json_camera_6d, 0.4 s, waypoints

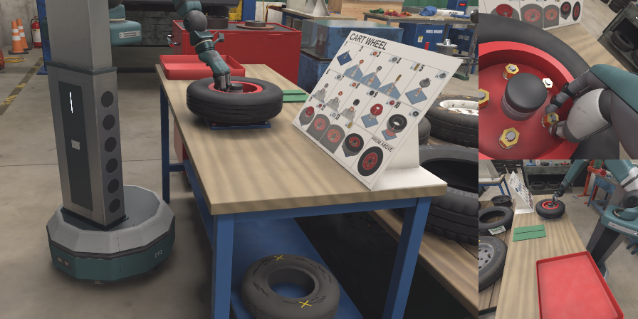R -56 -217 1448, 6 85 52, 52 42 -75, 0, tips 6 36 124, 24 56 125, 6 44 73. Base. Camera 1261, 5 -92 -39
{"arm": {"position": [-0.056, -0.217, 1.448], "rotation": [0.853, -0.316, 0.416, 0.519, 0.418, -0.746], "gripper": 0.000, "thumb": [0.006, 0.036, 0.124], "index": [0.024, 0.056, 0.125], "middle": [0.006, 0.044, 0.073]}, "base": [0.000, 0.000, 0.000]}

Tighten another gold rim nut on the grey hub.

{"arm": {"position": [-0.056, -0.217, 1.447], "rotation": [0.854, -0.314, 0.415, 0.517, 0.419, -0.747], "gripper": 0.000, "thumb": [0.021, 0.049, 0.118], "index": [0.019, 0.044, 0.119], "middle": [0.006, 0.044, 0.073]}, "base": [0.000, 0.000, 0.000]}
